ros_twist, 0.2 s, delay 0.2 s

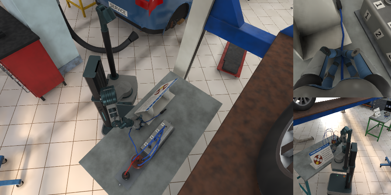R 246 -269 16, 53 34 -78, -8 -89 -44, 11, tips 0 -15 157, 10 0 158, 0 16 158, -13 0 159. Base. Camera 264 -809 1363, 0 52 -86, 100 6 4

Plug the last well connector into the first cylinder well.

twist: {linear: {x: -0.013, y: -0.026, z: 0.015}, angular: {x: 0.00, y: 0.00, z: 0.00}}
gripper: {position: 0.000}
thumb: {thumb_x: 0.000, thumb_y: 0.014, thumb_z: -0.002}
index: {index_x: -0.010, index_y: 0.000, index_z: 0.002}
middle: {middle_x: 0.000, middle_y: 0.000, middle_z: 0.000}
ring: {ring_x: 0.000, ring_y: 0.000, ring_z: 0.000}
cmd_vel: {linear: {x: 0.000, y: 0.000}, angular: {z: 0.00}}
